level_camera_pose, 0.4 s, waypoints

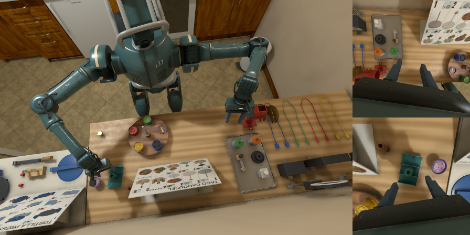R -401 999 77, 6 99 -16, -93 0 -38, 72. L 248 779 287, -3 94 -33, -100 0 10, 48. Base. Camera 1920, -2 93 36, 100 2 0
R400750269506599484407500462072 L562695322497594467400500510048 B500500500

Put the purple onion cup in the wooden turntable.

R381758258505599484407499462072
